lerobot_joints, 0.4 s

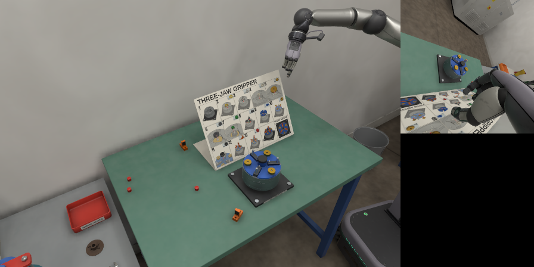R joints 123 51 56 54 -43 -71 -61, 596 -333 1163, 10 -8 -99, 61 79 0, 17, tips 12 19 104, 12 60 105, 5 36 62, -8 34 56. Torso joints 833. Base. Camera 1169 569 1721, -16 -75 -64, -96 26 -5
{"j1.pos": 123.0, "j2.pos": 51.4, "j3.pos": 56.4, "j4.pos": 53.7, "j5.pos": -42.6, "j6.pos": -70.6, "j7.pos": -60.8, "grip.pos": 21, "thumb_x.pos": 12.4, "thumb_y.pos": 18.8, "thumb_z.pos": 104.2, "index_x.pos": 12.4, "index_y.pos": 60.5, "index_z.pos": 104.9, "middle_x.pos": 5.3, "middle_y.pos": 36.4, "middle_z.pos": 62.5, "ring_x.pos": -8.2, "ring_y.pos": 33.6, "ring_z.pos": 55.8, "t1.pos": 833.2, "forward.pos": 0.0, "left.pos": 0.0, "turn_left.pos": 0.0}

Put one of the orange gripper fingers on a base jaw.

{"j1.pos": 122.6, "j2.pos": 51.4, "j3.pos": 56.5, "j4.pos": 52.8, "j5.pos": -42.2, "j6.pos": -70.9, "j7.pos": -61.4, "grip.pos": 21, "thumb_x.pos": 12.2, "thumb_y.pos": 18.6, "thumb_z.pos": 104.2, "index_x.pos": 12.2, "index_y.pos": 60.5, "index_z.pos": 104.9, "middle_x.pos": 5.2, "middle_y.pos": 36.5, "middle_z.pos": 61.9, "ring_x.pos": -8.3, "ring_y.pos": 33.6, "ring_z.pos": 55.9, "t1.pos": 833.2, "forward.pos": 5.9, "left.pos": -30.5, "turn_left.pos": 1.5}
